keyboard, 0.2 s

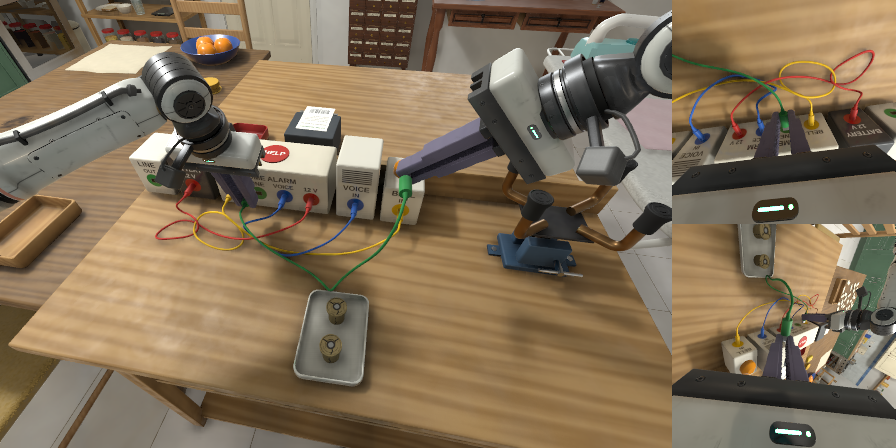R 100 266 345, -65 69 33, -69 -71 12, 7. L -170 413 449, 5 95 30, -98 0 18, 15. Base. Head 10 47. Camera 487, 0 73 68, 100 0 0

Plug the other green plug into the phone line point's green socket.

R> x7 L> d2 f1 w9 x15
